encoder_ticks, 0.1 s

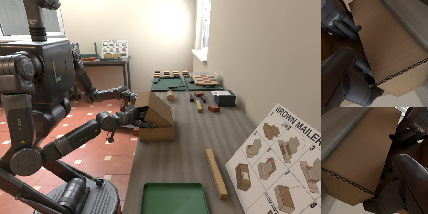R joints 7 23 -27 116 23 -28 -82, 504 -86 868, 97 -5 -22, 5 100 0, 36, tips 15 19 125, 24 70 126, 7 70 125, -10 41 65, -22 39 59. L joints 6 24 -27 117 -162 26 104, 499 98 872, 98 9 -20, -9 100 -1, 0, tips 15 -32 124, 24 -45 124, 6 -45 121, -10 -43 54, -22 -42 51. Torso joints 278. Base. Camera 556 -932 1304, -2 92 -39, 100 1 -2
2132,2306,1744,3363,2315,1730,1112,36,15,19,125,24,70,126,7,70,125,-10,41,65,-22,39,59,2118,2326,1741,3380,200,2346,3230,0,15,-32,124,24,-45,124,6,-45,121,-10,-43,54,-22,-42,51,278,0,0,2048

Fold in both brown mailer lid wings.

2064,2305,1758,3445,2275,1705,1124,31,15,24,125,24,70,126,7,70,125,-10,41,66,-22,39,59,2123,2330,1737,3374,209,2351,3232,0,22,-55,115,19,-34,118,5,-43,120,-10,-43,56,-21,-42,51,277,0,0,2048
